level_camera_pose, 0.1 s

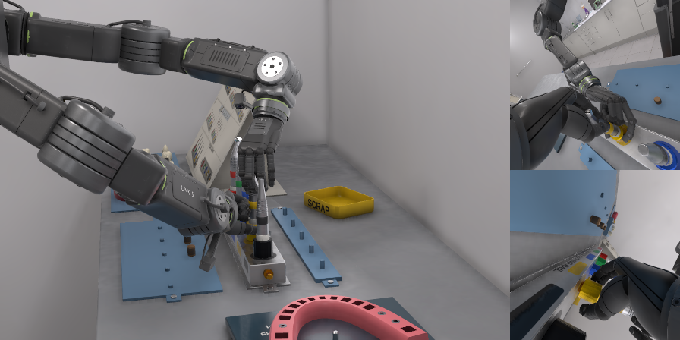R -13 457 1381, 78 41 48, -52 -1 86, 32, tips 13 13 105, 20 60 106, 5 57 106, -8 34 56, -18 33 50. L -15 379 1380, 0 100 0, 42 0 91, 8, tips 18 -29 104, 17 -50 106, 3 -49 105, -11 -42 102, -24 -44 92. Base. Camera 514, -1 25 97, 100 3 0
R497614595578541548448499586032t500500500i500500500m500500500r500500500l500500500 L496595595500600500542500591008t500500500i500500500m500500500r500500500l500500500 B500500500

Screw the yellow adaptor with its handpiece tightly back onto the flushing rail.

R497614595582541541456499590023t500508499i500494498m500497497r500500499 L497595595501600500515500599010t499501500m500499500r500497500l500497500
